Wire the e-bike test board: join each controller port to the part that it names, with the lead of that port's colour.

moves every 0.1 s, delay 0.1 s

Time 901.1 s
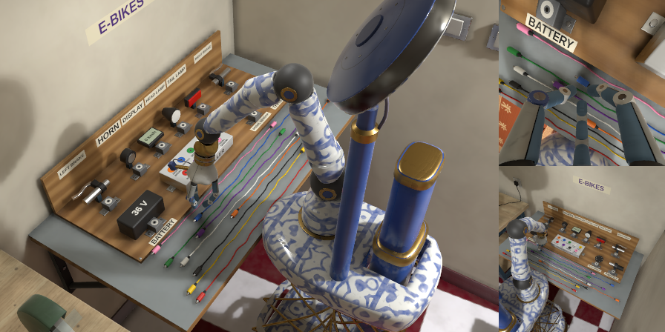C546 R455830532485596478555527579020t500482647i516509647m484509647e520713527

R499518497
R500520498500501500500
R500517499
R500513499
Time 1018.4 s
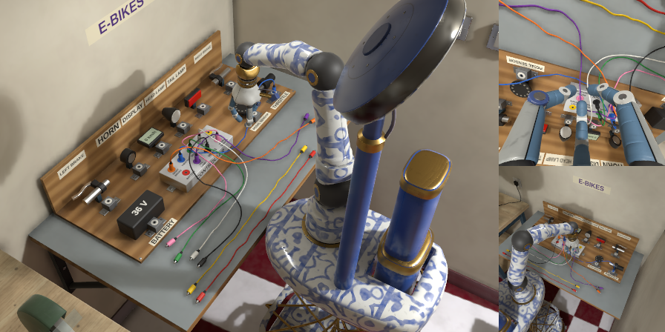C546 R497803597498600504430502428021t500482647i517509647m484509647e543710533

R559511504509493490500
R558517504508493490500
R556523503507494491500
R551531503506495492500
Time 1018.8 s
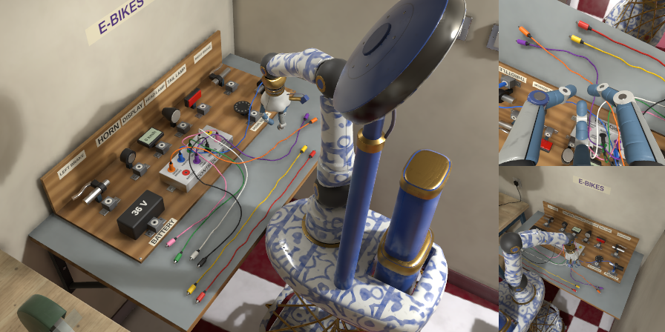C546 R522810599510598516439519423021t500482647i517509647m484509647e547708524

R545539503505496493500
R533540502503497496500
R518535501502499498500
R508525500501500499500
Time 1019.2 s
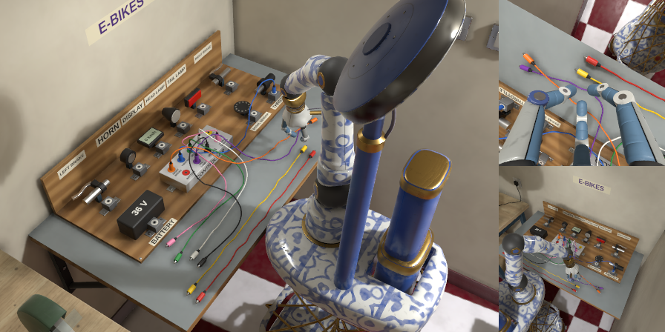C546 R536826600515596521443526422021t500482647i516509647m484509647e547709530

hold
R500502499
hold
R500500500
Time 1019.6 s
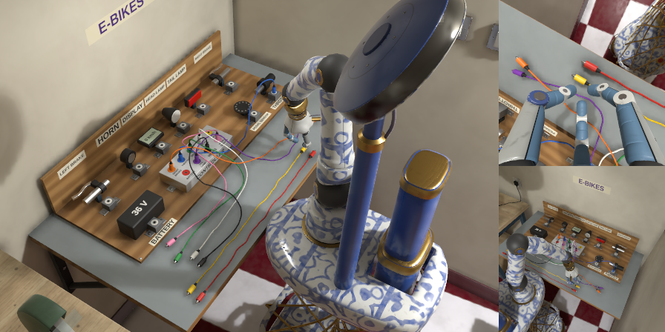C546 R537829599516596522443527422021t500482647i516509647m484509647e547710532

R501504502
R503510504500499500500
R504516505500497500500
R504520505500497500500
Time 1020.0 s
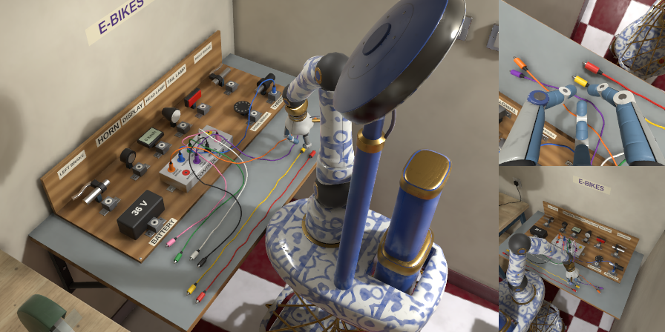C546 R538833601515596522445527421021t500482647i516509647m484509647e546711536

R503520503500497500500
R501516502
R500512501
R500509500
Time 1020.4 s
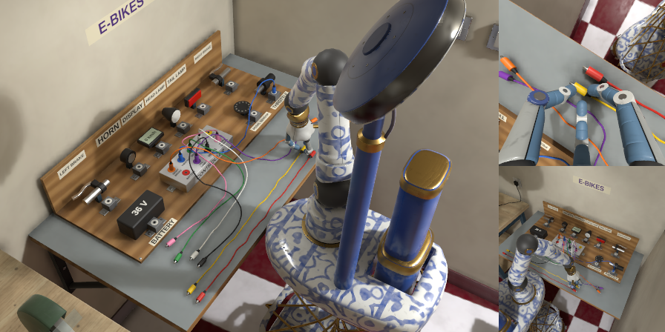C546 R539840602515596522447527419021t500482647i516509647m484509647e545713543

R501506500
R502503502
R503503504
R503503505
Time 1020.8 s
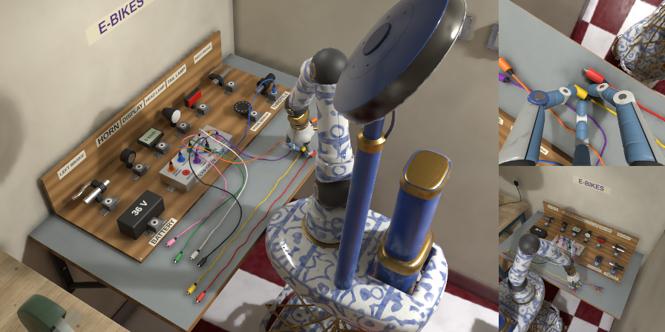C546 R539841603515596523447527419020t500484646i516509647m484509647e544714544

R502502504t500497501
Rt500495502
R501502501
Rt500496502
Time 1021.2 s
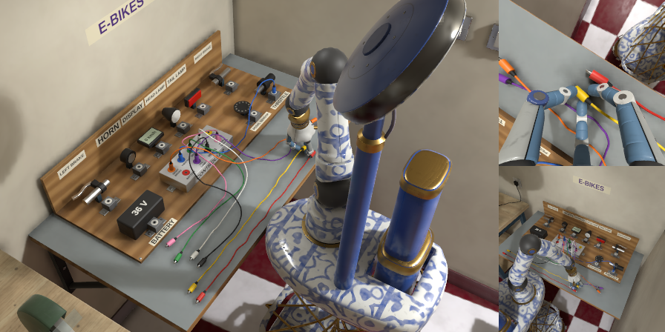C546 R540841604515596523447527419021t500482646i516509647m484509647e545714545

hold
hold
hold
Rt500501500
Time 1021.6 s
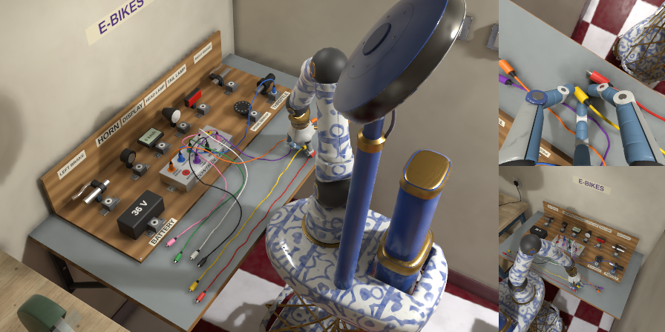C546 R540842604515596523447527419023t500479648i516509647m484509647e545714545

Rt500502500
Rt500502499i495498500m505497500
Rt500502499
Ri495497500m505497500
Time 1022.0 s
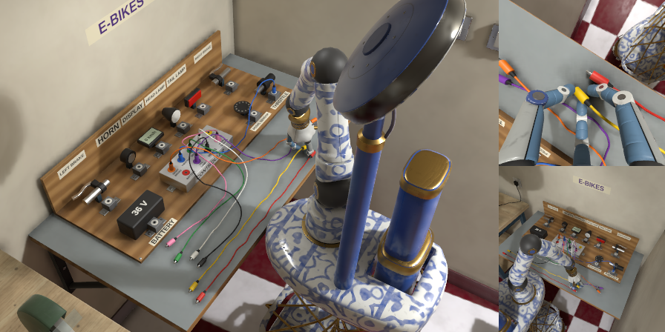C546 R540842604515596522447527419018t500480647i513508647m487508647e545714545

Rt500503499i498499499m502499499
Rt500507497i494497496m506497496
Rt500509496i492496495m508496495
Rt500509496i491495495m509495495
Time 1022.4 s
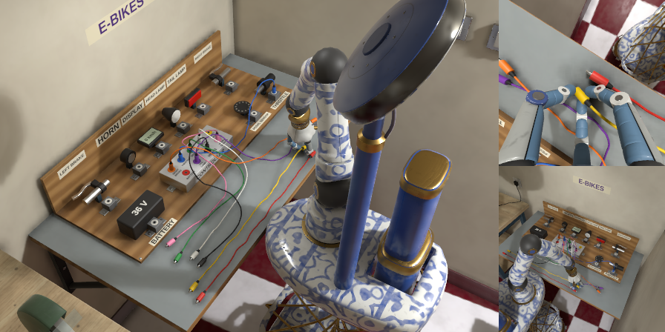C546 R540842604515596522447527419014t500482646i511507646m489507646e545714545

R500499500t500508497i491495495m509494495
Rt500509497i490494495m510494495
Ri489494494m511494494
hold
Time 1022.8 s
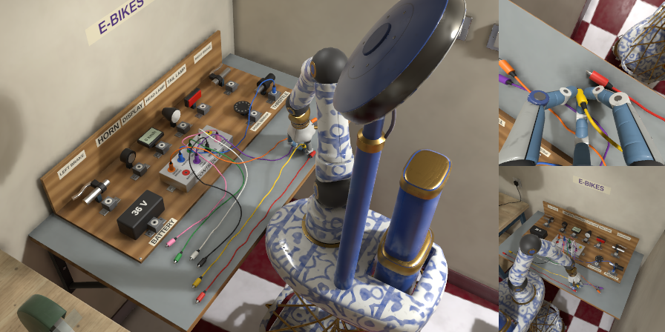C546 R540842604515596522447527419009t500484646i509506645m491506645e545714545

R500500500
R500499500
R500497500t500508496i492494495
R500495500
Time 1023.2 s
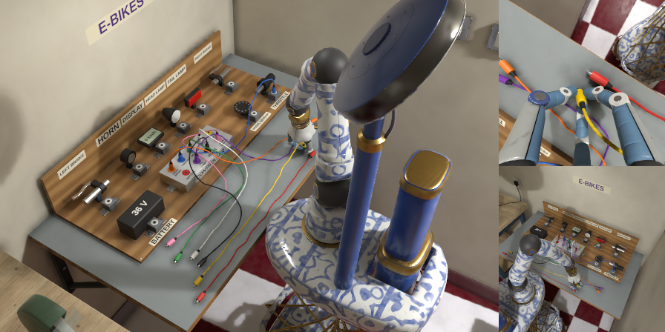C546 R540841604515596522447527419009t500484646i509506645m491506645e545714544

R500495500
R500496500
hold
hold
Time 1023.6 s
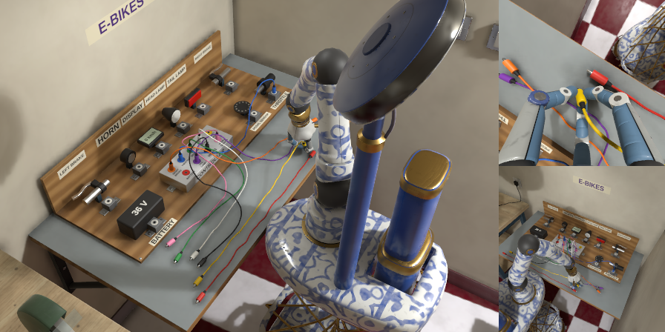C546 R540839604515596522447527419009t500484646i509506645m491506645e545713543

hold
R498485499t500513494i487491492m514490491
R495470498t500515492i484490489m517489488
R489458496m517489488
R482452497499501501500t500515492
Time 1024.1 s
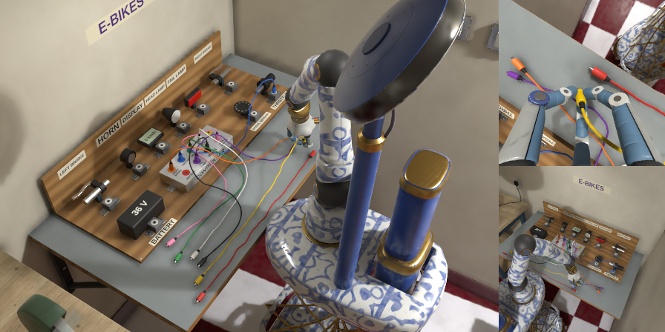C546 R538831603515596522447527420008t500484646i508505645m491505645e547710534

R472452498497504504500
R464456499496507506500
R458463502494509508500
R453469505493510509500
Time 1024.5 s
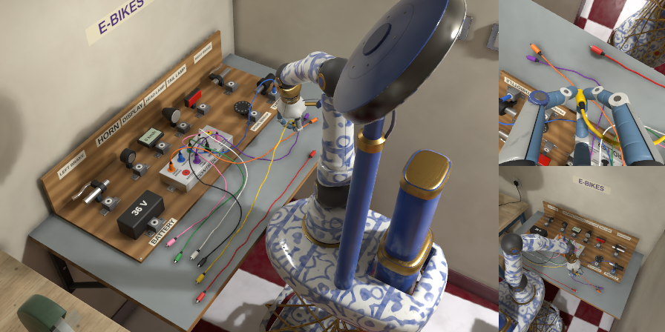C546 R525811602510598518440521423008t500484645i508505645m491505645e547709526

R450476509493510509500
R447483511492511510500
R446490514492512510500e490511536
R445496516492512509500
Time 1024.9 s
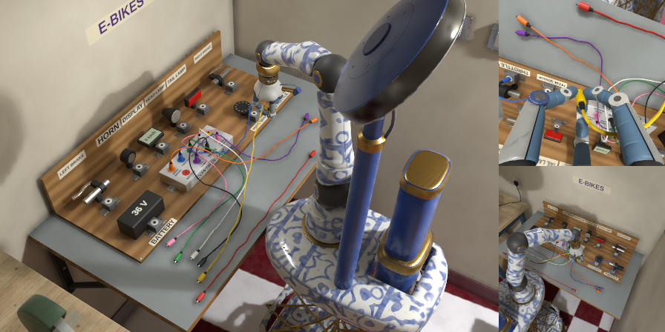C546 R503802606499600506427504432008t500484646i508505645m491505645e543712538

R445502516491511509500
R445508515492510509500i485489490m516488489
R447516513492510508500
R449523511493509507500
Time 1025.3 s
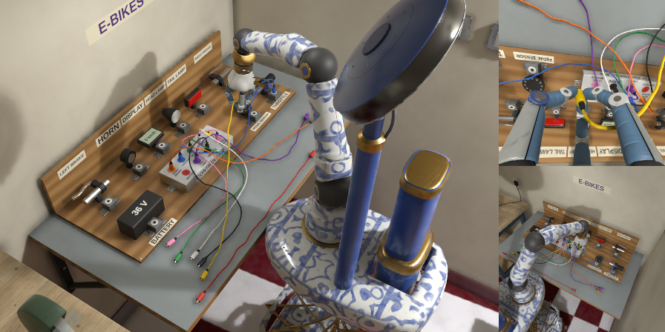C546 R479803612487599495417487445008t500484646i508505645m491505645e535721555

R453531508495507505500
R460537504496505504500
R472536501498503502500
R485529499
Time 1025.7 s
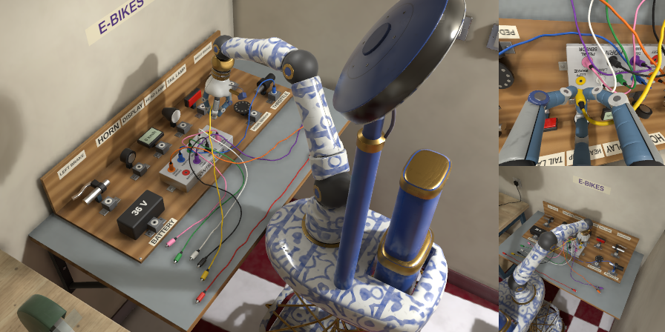C546 R460816614481597488414478455008t500484646i508505645m491505645e525731566

R493516499
R498506500
hold
hold
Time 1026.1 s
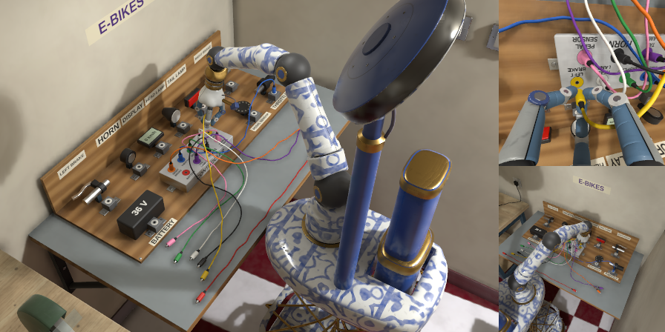C546 R458823614481597488413478455008t500484646i508505645m491505645e524733567

R500503499501500499500
R500507499501500498500
R499509499501500497500t500516491i486490490
R499509499501500497500
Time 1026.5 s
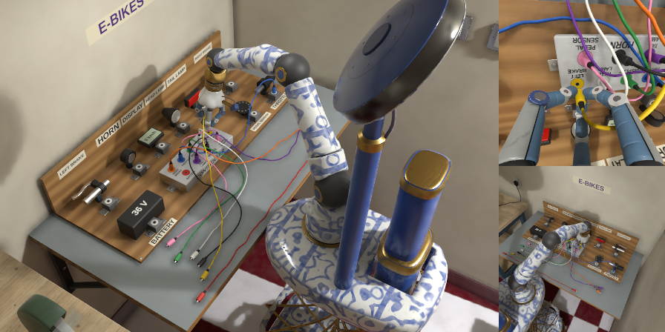C546 R458825614483598489413480455008t500484646i508505645m491505645e522734567

R500508500
R500506500
R500506500t500516492i482490488m518490488
R500506499
